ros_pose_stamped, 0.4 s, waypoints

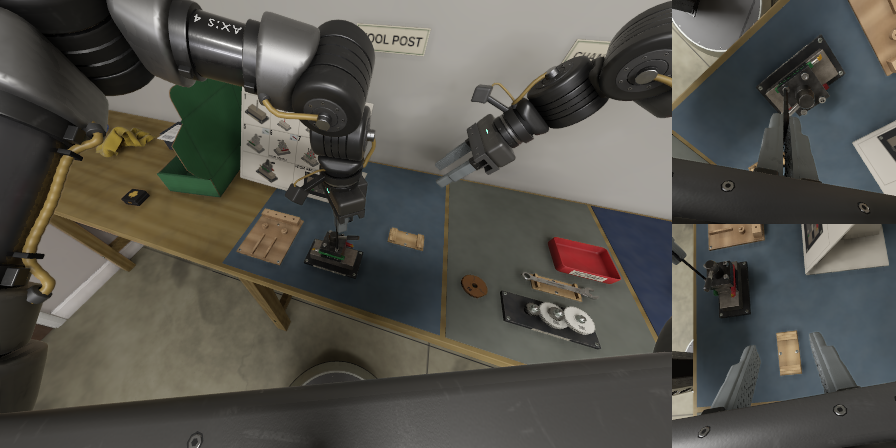R 503 -271 245, 18 55 -82, 95 -31 0, 50. L 421 -39 186, 0 -1 -100, 96 27 -1, 4. Base. Head -4 51. Camera 125 -6 559, 62 -5 -78, -8 -100 0
right_pose: {position: {x: 0.5030, y: -0.2708, z: 0.2446}, orientation: {x: -0.771, y: -0.561, z: -0.244, w: 0.178}}
right_gripper: {position: 0.0500}
left_pose: {position: {x: 0.4208, y: -0.0387, z: 0.1861}, orientation: {x: 0.603, y: 0.797, z: -0.006, w: 0.003}}
left_gripper: {position: 0.0040}
base: {forward: 0.0000, left: 0.0000, turn_left: 0.000}
head: {pan: -0.076, tilt: 0.897}

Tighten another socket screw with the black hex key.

right_pose: {position: {x: 0.5033, y: -0.2707, z: 0.2445}, orientation: {x: -0.771, y: -0.561, z: -0.244, w: 0.178}}
left_pose: {position: {x: 0.4235, y: -0.0378, z: 0.1792}, orientation: {x: 0.488, y: 0.873, z: -0.006, w: 0.003}}
left_gripper: {position: 0.0003}
base: {forward: -0.0001, left: 0.0000, turn_left: 0.000}
